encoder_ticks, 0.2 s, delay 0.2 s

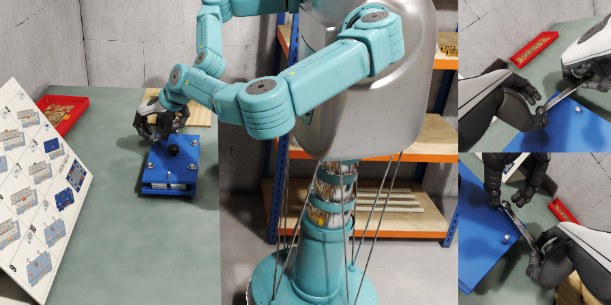R joints 89 20 -112 104 37 -73 103, 492 -51 41, 0 0 -100, 100 -3 0, 0, tips 18 41 106, 21 51 108, 7 45 62. L joints 77 34 -88 99 49 -50 57, 531 54 81, -6 -20 -98, -93 38 -2, 32, tips 15 -24 125, 24 -71 126, 7 -71 126. Torso joints 316. Base. Camera 472 1142 635, -11 -87 -49, -99 10 5
3060,2275,778,3232,2470,1218,3218,0,18,41,106,21,51,108,7,45,62,2923,2437,1050,3176,2606,1479,2698,32,15,-24,125,24,-71,126,7,-71,126,316,0,0,2048

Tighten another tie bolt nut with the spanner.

3062,2278,778,3234,2471,1220,3215,0,19,48,102,21,44,104,7,45,63,2904,2435,1047,3171,2577,1493,2706,22,15,-25,124,24,-68,125,6,-68,125,316,0,0,2048
